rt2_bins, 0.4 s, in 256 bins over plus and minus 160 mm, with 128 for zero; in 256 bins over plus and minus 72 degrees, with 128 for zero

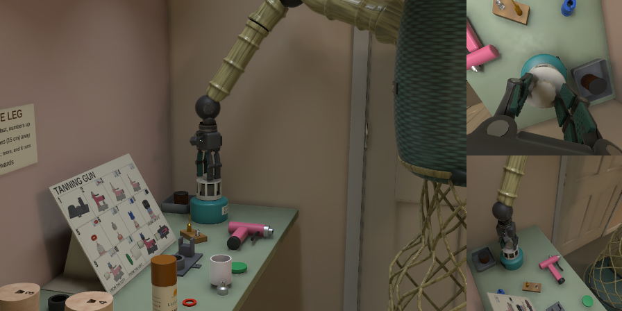R 737 -505 168, 0 0 -100, 64 -77 0, 54. Camera 471 1517 658, 9 -97 -21, -100 -9 0

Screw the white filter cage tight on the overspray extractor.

0 128 128 127 128 128 169 132
